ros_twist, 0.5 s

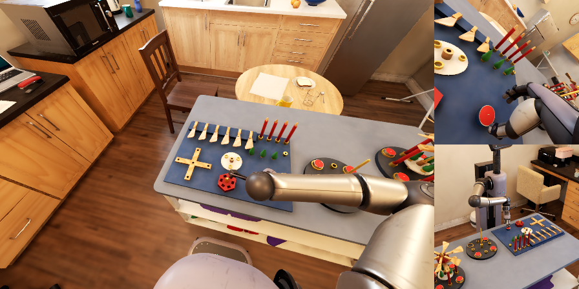R 376 -94 64, 0 -1 -100, 85 -53 1, 52, tips 12 7 104, 20 72 106, 5 72 105, -8 34 55. Base. Camera 123 16 608, 58 13 -81, 23 -97 0

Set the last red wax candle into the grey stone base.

twist: {linear: {x: 0.000, y: 0.002, z: -0.011}, angular: {x: -0.01, y: 0.01, z: 0.02}}
gripper: {position: 0.052}
thumb: {thumb_x: 0.000, thumb_y: 0.000, thumb_z: 0.000}
index: {index_x: 0.000, index_y: 0.000, index_z: 0.000}
middle: {middle_x: 0.000, middle_y: 0.000, middle_z: 0.000}
ring: {ring_x: 0.000, ring_y: 0.000, ring_z: 0.000}
cmd_vel: {linear: {x: 0.000, y: 0.000}, angular: {z: 0.000}}
